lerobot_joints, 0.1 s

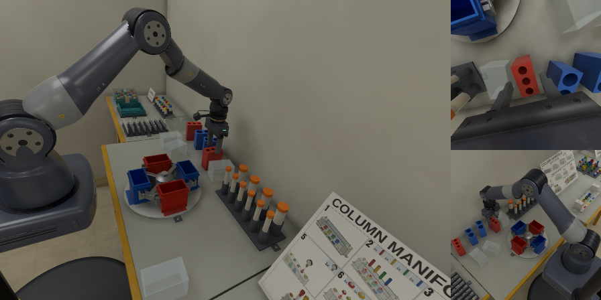R joints -10 58 61 0 61 8, 623 103 904, 0 0 -100, -4 100 0, 58. Torso joints 540. Base. Camera 195 -583 1363, 50 70 -50, 85 -50 15
{"j1.pos": -10.3, "j2.pos": 57.5, "j3.pos": 61.2, "j4.pos": 0.1, "j5.pos": 61.3, "j6.pos": 7.9, "grip.pos": 53, "t1.pos": 539.9, "forward.pos": 0.0, "left.pos": 0.0, "turn_left.pos": 0.0}

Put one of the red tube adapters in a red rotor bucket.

{"j1.pos": -10.3, "j2.pos": 58.5, "j3.pos": 61.6, "j4.pos": 0.0, "j5.pos": 59.7, "j6.pos": 7.9, "grip.pos": 53, "t1.pos": 539.9, "forward.pos": 0.0, "left.pos": 0.1, "turn_left.pos": 0.0}
